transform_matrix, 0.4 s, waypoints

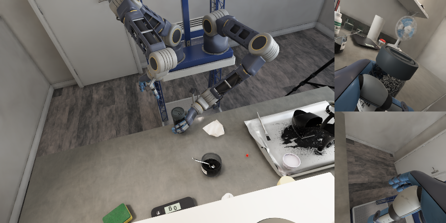R 611 -300 265, 0 0 -100, -79 -61 0, 74, tips 13 -4 105, 18 83 106, 3 83 106, -11 84 102. L 634 -226 73, -16 -96 -21, -99 17 0, 81, tips 13 9 103, 18 -88 105, 4 -89 106, -11 -89 102. Camera 1288 -267 853, -68 2 -73, 19 97 -15
right matrix: 0.614 -0.789 -0.001 0.611 -0.789 -0.614 -0.001 -0.300 0.000 0.001 -1.000 0.265; gripper: 0.074; thumb: 0.013 -0.004 0.105; index: 0.018 0.083 0.106; middle: 0.003 0.083 0.106; ring: -0.011 0.084 0.102
left matrix: -0.034 -0.986 -0.162 0.634 -0.206 0.166 -0.964 -0.226 0.978 0.001 -0.208 0.073; gripper: 0.081; thumb: 0.013 0.009 0.103; index: 0.018 -0.088 0.105; middle: 0.004 -0.089 0.106; ring: -0.011 -0.089 0.102

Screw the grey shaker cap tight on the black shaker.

right matrix: 0.613 -0.790 -0.001 0.611 -0.790 -0.613 -0.001 -0.300 0.000 0.002 -1.000 0.265; gripper: 0.075
left matrix: -0.034 -0.986 -0.163 0.634 -0.205 0.167 -0.964 -0.221 0.978 0.001 -0.208 0.074; thumb: 0.013 0.010 0.104; ring: -0.010 -0.089 0.102
